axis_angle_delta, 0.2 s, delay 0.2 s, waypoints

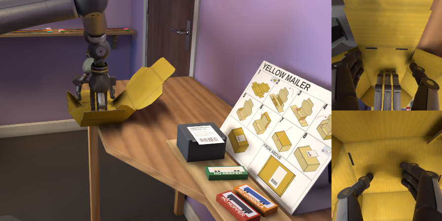R 470 -49 840, 0 0 -100, 7 100 0, 66, tips 0 -41 144, 23 39 146, 0 43 146, -23 42 146. L 472 65 861, -3 -26 -96, 99 -11 0, 111, tips 0 64 145, 23 -65 147, 0 -65 147, -23 -64 147. Base. Camera 258 -1339 1386, 31 87 -38, 95 -32 5

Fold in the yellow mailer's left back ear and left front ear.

right position: -0.1 -0.3 -1.0; rotation: -0.28 0.84 -0.46 0.5; gripper: 6.4; thumb: 0.0 0.0 0.1; index: 0.0 0.0 0.1; middle: 0.0 -0.2 0.1; ring: 0.0 -0.2 0.1
left position: 0.4 5.5 0.8; rotation: 0.95 0.31 0.06 0.1; gripper: 11.4; thumb: 0.0 0.2 0.0; index: 0.0 0.0 0.0; middle: 0.0 0.1 0.0; ring: 0.0 -0.1 0.0
base: 0.0 0.0 0.1
